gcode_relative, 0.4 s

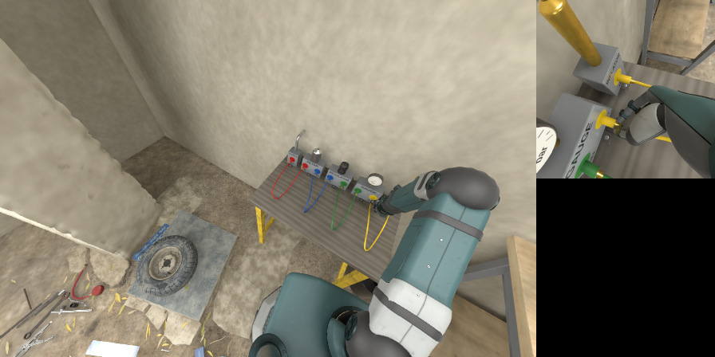R 659 -61 51, 61 48 -63, -10 -74 -66, 0, tips 18 36 123, 24 54 126, 6 45 64. Base. Camera 7 206 856, 55 28 -79, 45 -89 0

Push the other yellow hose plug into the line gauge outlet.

G91 G1 X-3.1 Y1.4 Z-0.1 A0.0 B0.0 C0.0 S14.4
M100 (thumb) -1.9 -18.7 4.8
M100 (index) -3.4 23.5 4.8
M100 (middle) 0.0 -1.6 8.2
M100 (base) -0.2 0.0 0.1
